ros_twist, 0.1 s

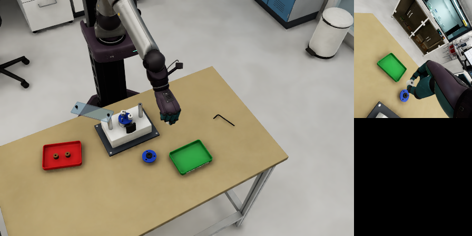R 647 33 186, 3 -13 -99, 98 22 0, 5, tips 15 33 124, 15 61 125, 7 45 62, -10 42 56, -22 42 51. Base. Camera 1347 -325 1255, -52 29 -80, 43 90 5

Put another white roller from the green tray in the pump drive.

twist: {linear: {x: -0.172, y: -0.220, z: 0.004}, angular: {x: 0.03, y: 0.02, z: 0.22}}
gripper: {position: 0.000}
thumb: {thumb_x: 0.000, thumb_y: 0.000, thumb_z: 0.000}
index: {index_x: 0.000, index_y: 0.000, index_z: 0.000}
middle: {middle_x: 0.000, middle_y: 0.000, middle_z: 0.000}
ring: {ring_x: 0.000, ring_y: 0.000, ring_z: 0.000}
little: {little_x: 0.000, little_y: 0.000, little_z: 0.000}
cmd_vel: {linear: {x: 0.000, y: 0.000}, angular: {z: 0.00}}
